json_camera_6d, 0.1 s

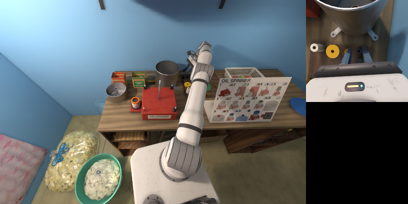R 278 -260 955, -46 62 64, -22 -78 59, 32. Base. Camera 689, 0 -60 -80
{"arm": {"position": [0.278, -0.260, 0.955], "rotation": [-0.859, -0.131, -0.494, -0.222, -0.776, 0.591], "gripper": 0.032}, "base": [0.000, 0.000, 0.000]}

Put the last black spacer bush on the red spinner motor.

{"arm": {"position": [0.277, -0.262, 0.961], "rotation": [-0.862, -0.137, -0.488, -0.208, -0.782, 0.588], "gripper": 0.032}, "base": [0.000, 0.000, 0.000]}
